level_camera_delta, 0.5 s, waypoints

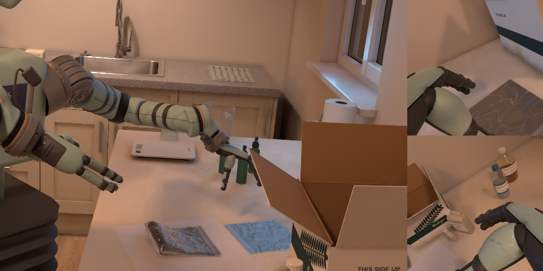R -144 344 909, 40 44 80, 76 34 -56, 81, tips 13 -10 103, 18 89 104, 3 90 105. L 147 588 1481, 18 92 -34, -96 10 -25, 81, tips 13 10 103, 18 -89 104, 3 -89 105. Camera 717, 2 30 95, 100 -8 0

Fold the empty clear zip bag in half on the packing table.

R500500500500500500500 L537554473537484524500
